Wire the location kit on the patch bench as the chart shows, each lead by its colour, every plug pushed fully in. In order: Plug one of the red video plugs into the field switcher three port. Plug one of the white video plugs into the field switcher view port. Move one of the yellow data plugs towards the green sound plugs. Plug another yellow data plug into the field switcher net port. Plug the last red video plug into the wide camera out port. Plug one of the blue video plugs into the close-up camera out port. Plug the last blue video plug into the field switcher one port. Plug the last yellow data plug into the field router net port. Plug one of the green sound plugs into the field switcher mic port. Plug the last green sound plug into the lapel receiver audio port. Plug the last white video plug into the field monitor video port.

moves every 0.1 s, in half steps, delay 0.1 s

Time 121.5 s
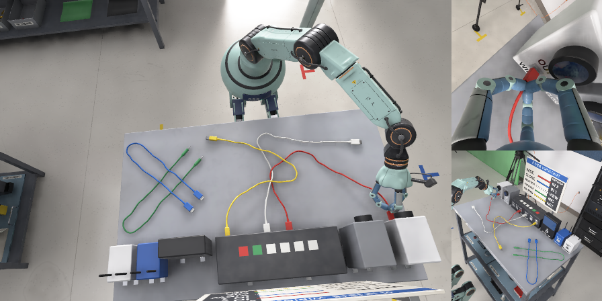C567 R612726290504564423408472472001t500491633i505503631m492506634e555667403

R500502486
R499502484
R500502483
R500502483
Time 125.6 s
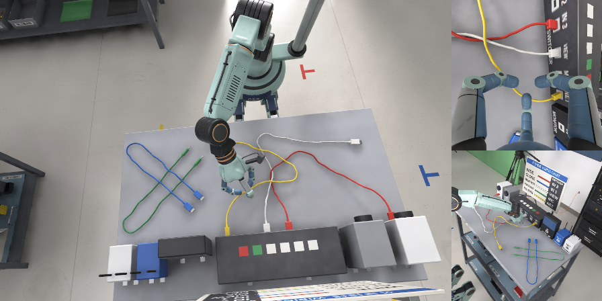C567 R495718305537579451450473418029t500477632i519512633m480511633e504650412

R398516508497486500500
R397518507497484500500
R397518507497484500500
R401522508496484499500
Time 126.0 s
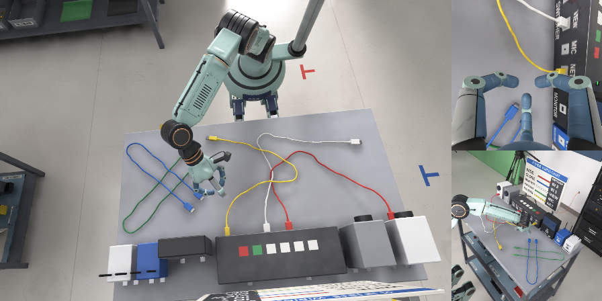C567 R472721307542579455461471413029t500477632i519512633m480511633e491658405

R409526506496484499500
R420528505497484498500
R446528500497484498500
R467528498496486499500
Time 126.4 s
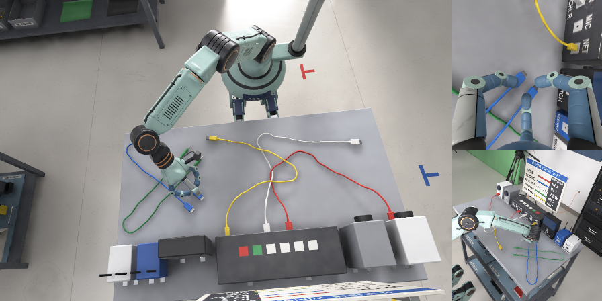C567 R453727308548577459471469409029t500477632i519512633m480511633e477671400

R487518498497492500500
hold
hold
R499480502
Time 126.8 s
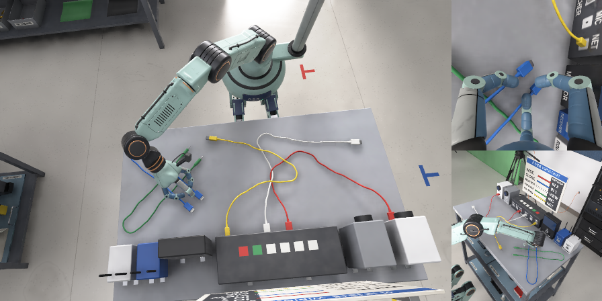C567 R451730308551576460476468408029t500477632i519512633m480511633e475674399

R498466506502502501500
R497478518
R498500523502502501500
R499516519502502501500
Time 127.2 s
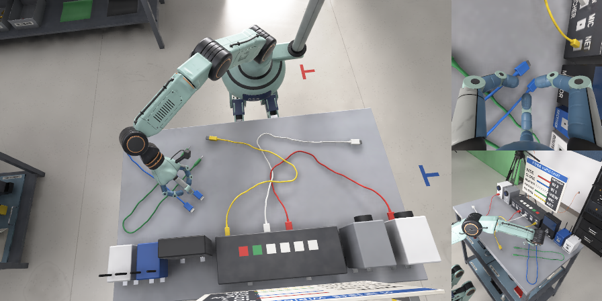C567 R450725310550577460475468408029t500477632i519512633m480511633e476670401

R502524511
R502518504
hold
hold
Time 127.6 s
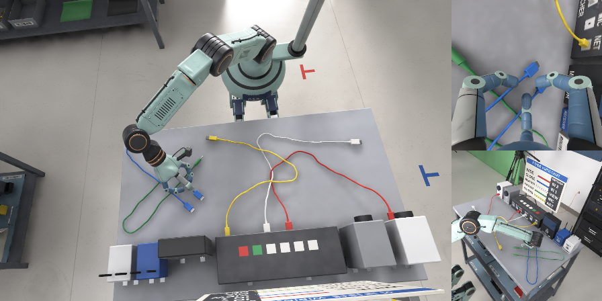C567 R450729312549578460475469408029t500477632i519512633m480511633e477669402

hold
R501500498t500501500i499499499m502499499
R505502496499502502500t500504498i495497497m505497497
R509506494t500501500i499499499m502499499
R509506494t500504499i495497498m505498498
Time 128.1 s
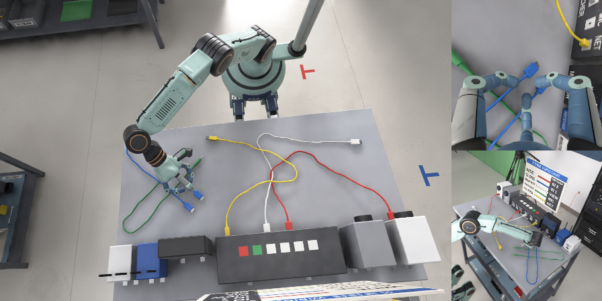C567 R451729312548578459475468409024t500479631i517510631m483509631e478668402

R506506495t500502502i499499502m501500502
R506504495500502500500t500501500i498499500m502499500
R509504494t500499501i502501502m498501502
R509506494t500500501i501500501m499500501
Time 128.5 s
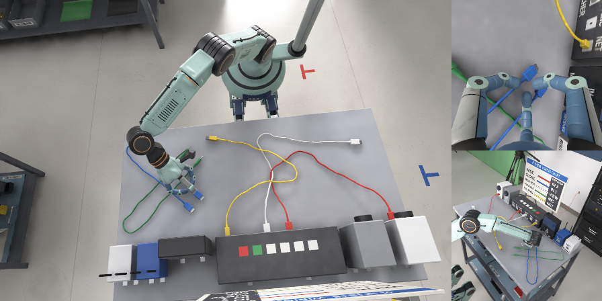C567 R453730311548578459474468409020t500481632i515509632m485509632e479668401

R509506494t500501501
R507506493t500501500
R506508495
R505508496
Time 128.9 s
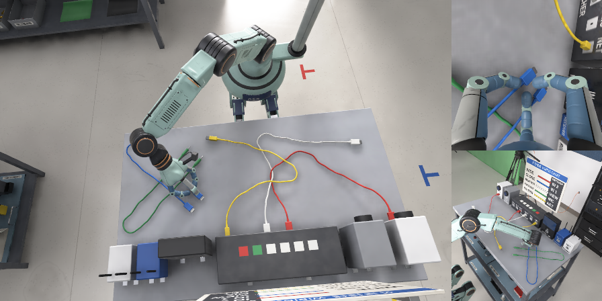C567 R455732309548578459474468409021t500482633i516509633m484509633e480669401

R502506497
R501506498
R500506500
R500506500
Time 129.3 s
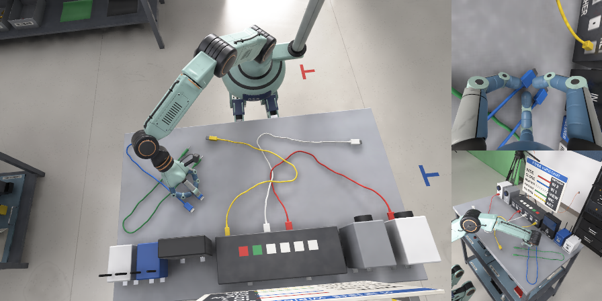C567 R455733309548578459474468409021t500482633i516509633m484509633e480669400

R499506502
R500506500
R500500500
hold
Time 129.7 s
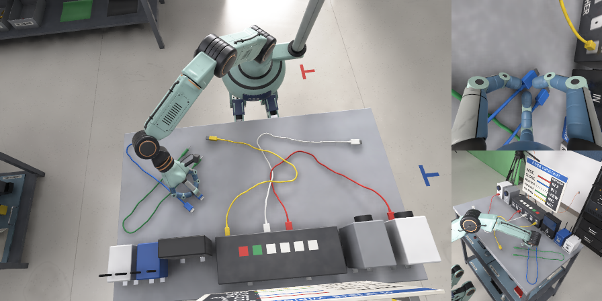C567 R455734309548578459474468409021t500482632i516509633m484509633e480669400

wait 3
Rt500499500
Rt500504500i496498500m504498500
R500504500
R500506500t500502500i498499500m502499500
R500508500t500502498i496498497m504497497
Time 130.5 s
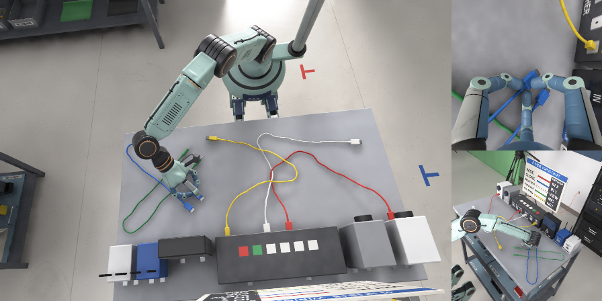C567 R455734309548578459474468409014t500486632i513508633m487508633e480669400

Rt500505497i492496495m508495495
R498508499t500507496i489494493m510493493
R500508497i492495495
Rt500505498i495497497m507495495
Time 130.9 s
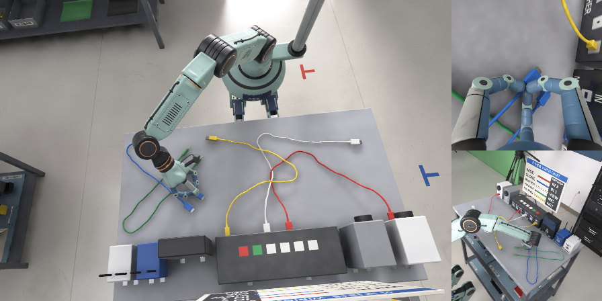C567 R455735309548578459474468409002t500489630i506503628m492506630e480669400

Rt500506498
R500506497500500500500i496498498
Rt500506497i495497498m508494494
hold
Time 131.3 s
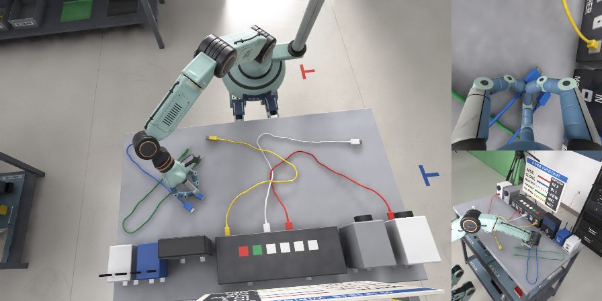C567 R455735309548578459474469409002t500490631i506503628m492506631e480669400

hold
hold
R510488497500504500500
R523468495500510500500
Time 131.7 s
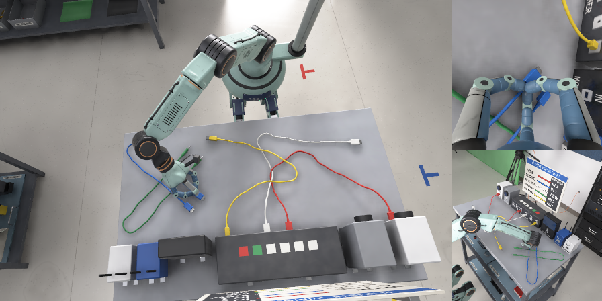C567 R456734309547578459473469409002t500490631i505503629m492506631e480668400

R551448494500514503500t500506497i496498498m508494495
R572438495502516504500t500505498i497499499m506495496
R591440496503518502500
R600450498503518502500t500505497i496498498m507495495
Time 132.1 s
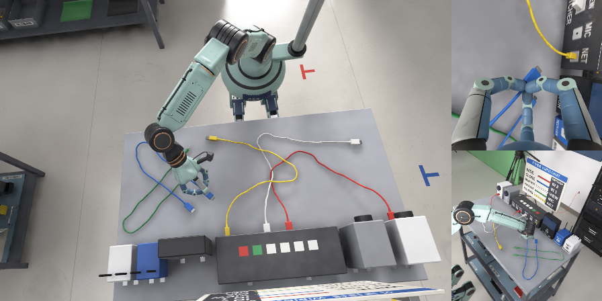C567 R470722307540579454462469413001t500490632i505503629m492506632e493657407

R602460499503518502500
R603466500504518501500
R606472500503518500500t500506497
R609478499502518501500
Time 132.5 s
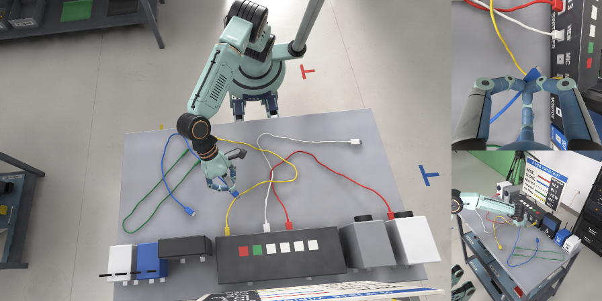C567 R493715307533581451450471418001t500490632i505503630m492506632e507647416

R609484499500518500500
R609490499501518498500t500506496i495497497m508494494
R612496499501518498500t500507495i494496496m509493493
R610500497500518497500t500506496i496497497m508494494
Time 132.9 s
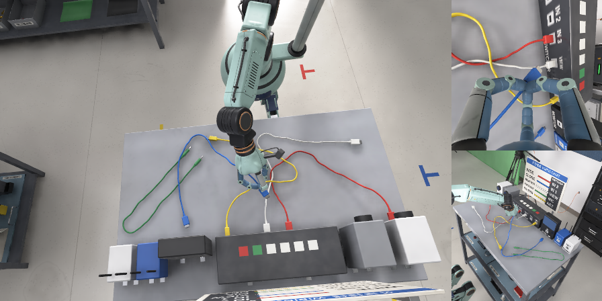C567 R517712307526581447439471426001t500490633i505503630m492506633e515642423

R608504496500518497500i495497497
R608508496500518497500
R610512495498518496500
R608516494495518497500
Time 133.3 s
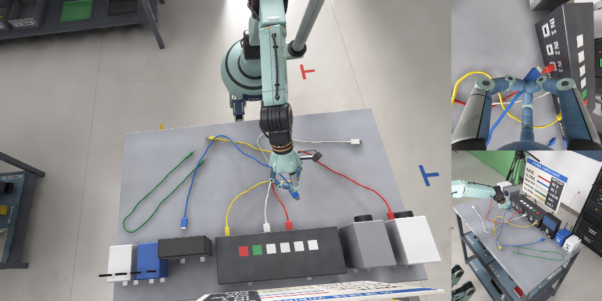C567 R541714306520580443429472435001t500490633i505503630m492506633e520642425

R606520492495518497500
R606524490496518495500
R606530485495520494500
R602532482493520495500
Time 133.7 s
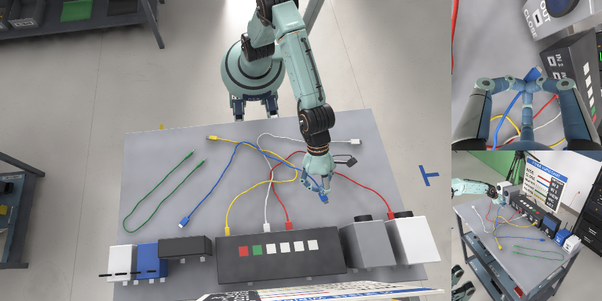C567 R564719303514577438420472447001t500490633i505503630m492506633e527645420

R592532477492520497500m509493493
R579532473493520495500
R556528466493516495500t500508495i494496496m510493492
R534520466492512497500t500507495i495497496m509493493
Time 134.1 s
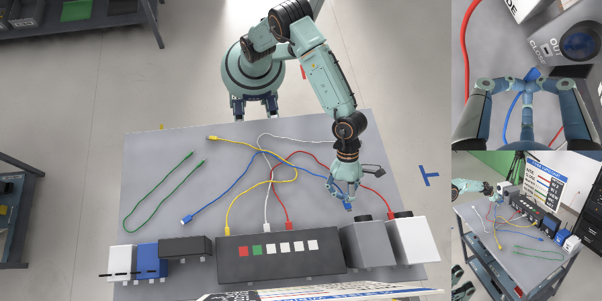C567 R581726297507574433413472460001t500490633i505503630m492506633e536652411

R515510472497508498500t500508495i494496496m510493492
R504504481t500509494i492496495m511492491
R499500484t500507496i495497497m508494494
R498500489m508493493
